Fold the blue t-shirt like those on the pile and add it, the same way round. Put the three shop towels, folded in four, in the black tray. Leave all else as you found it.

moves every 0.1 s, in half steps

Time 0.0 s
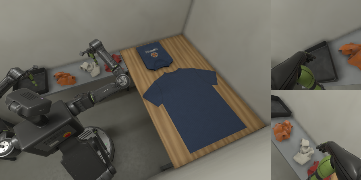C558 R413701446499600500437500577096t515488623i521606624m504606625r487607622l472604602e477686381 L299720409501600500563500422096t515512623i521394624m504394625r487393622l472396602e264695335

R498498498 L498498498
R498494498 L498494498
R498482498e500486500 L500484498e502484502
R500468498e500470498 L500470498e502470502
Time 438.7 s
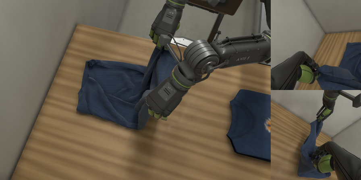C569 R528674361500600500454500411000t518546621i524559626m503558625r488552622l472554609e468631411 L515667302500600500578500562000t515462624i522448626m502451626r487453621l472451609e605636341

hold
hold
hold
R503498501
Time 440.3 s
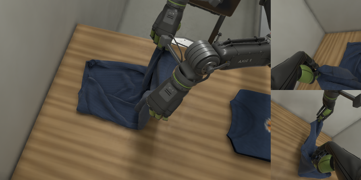C569 R529674360500600500454500411000t518546621i524559626m503558625r488552622l472554609e469631413 L515667302500600500578500563000t515462624i522448626m502451626r487453621l472451609e607635337

R522496493500494500500e512492490 L536496489500494500500 B501498484
R525498491500494500500 L539498487500494500500 B501498483
R525498491500492500500 L540498488500494500500 B501498483
R527498490498492501500 L542496487500492500500 B501498482
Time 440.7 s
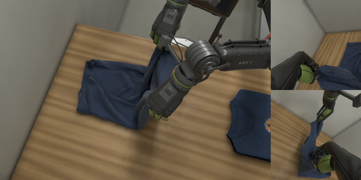C569 R529674361500600500454500411000t518546621i524559626m503558625r488552622l472554609e470629415 L515667302500600500578500563000t515462624i522448626m502451626r487453621l472451609e608636334

R528498489498492501500 L543498486500492500500 B501498481
R530498488500492500500 L546498487500492500500e537496495 B501498480
R530496488499492498500 L550498485502492499500 B501498479
R531498489499492498500 L550496485500492500500 B501498478
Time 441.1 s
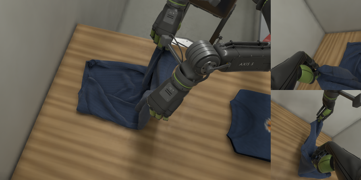C569 R529674361500600500454500411000t518546621i524559626m503558625r488552622l472554609e471629418 L516667302500600500578500563000t515462624i522448626m502451626r487453621l472451609e609635331

R530498488500492500500 L550498485500490500500 B501498478
R532498487500490500500 L551498484500490500500 B502498477
R533498485500490500500 L553498482500492500500 B502498477
R533498485500490500500 L553498482500492500500 B501498476
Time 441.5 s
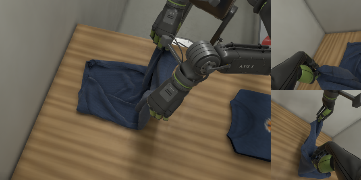C569 R529674360500600500454500411000t518546621i524559626m503558625r488552622l472554609e472629420 L516667302500600500578501563000t515462624i522448626m502451626r487453621l472451609e609637327

R536498486500490500500 L556498483502490499500 B501497476
R536498489497490499500 L557496485502490499500e545496500 B501497475
R533498488497490499500 L554496484499490498500 B502498475
R535498487500490500500 L553496482499490498500 B502498475
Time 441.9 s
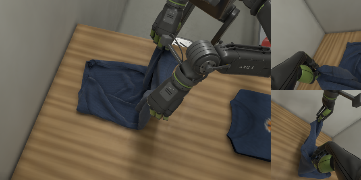C569 R529674361500600500454500411000t518546621i524559626m503558625r488552622l472554609e474629423 L516667302500600500578500563000t515462624i522448626m502451626r487453621l472451609e609636325

R537498483500490500500 L556498480500490500500 B502498475
R535498484500490500500e523494480 L557498482500490500500 B501497475
R536496489500490500500 L556496483500490500500 B501497475
R534496490499490498500 L554496484500490500500 B501497476
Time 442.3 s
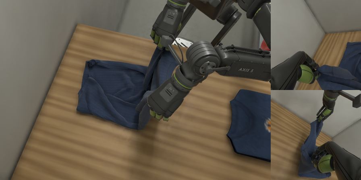C569 R529674361500600500454500411000t518546621i524559626m503558625r488552622l472554609e476628427 L516667302500600500578500563000t515462624i522448626m502451626r487453621l472451609e609638322

R535496487499490498500 L554496484500490500500 B502498476
R533498485500490500500 L556498483500490500500 B502498475
R533498485498492501500 L555498481500490500500 B501498475
R535498487498492501500 L553498482502490499500 B501498476
